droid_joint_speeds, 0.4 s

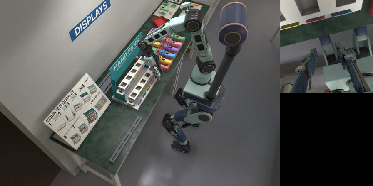R joints -34 19 -21 117 12 72 5, 301 111 125, -45 -1 -89, 2 -100 1, 47. Torso joints 291. Base. Camera -25 1056 1266, 27 -52 -81, -89 -45 0

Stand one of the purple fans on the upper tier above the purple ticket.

[0.00, 0.00, 0.00, 0.00, 0.00, 0.00, 0.00, 0.66, 0.000, 0.000, -0.167, -0.001]
